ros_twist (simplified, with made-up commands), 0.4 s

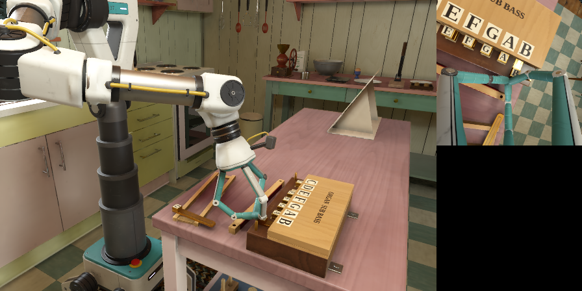R 620 -216 32, 39 -2 -92, -13 -99 -4, 0, tips 0 -7 167, 3 2 167, -6 1 168. Base. Camera 804 -779 438, -42 84 -35, 89 45 1

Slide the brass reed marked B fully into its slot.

twist: {linear: {x: 0.042, y: -0.006, z: -0.002}, angular: {x: 0.23, y: -0.01, z: -0.56}}
gripper: {position: 0.000}
thumb: {thumb_x: 0.000, thumb_y: 0.000, thumb_z: 0.000}
index: {index_x: 0.000, index_y: 0.000, index_z: 0.000}
middle: {middle_x: 0.000, middle_y: 0.000, middle_z: 0.000}
cmd_vel: {linear: {x: 0.000, y: 0.000}, angular: {z: 0.000}}
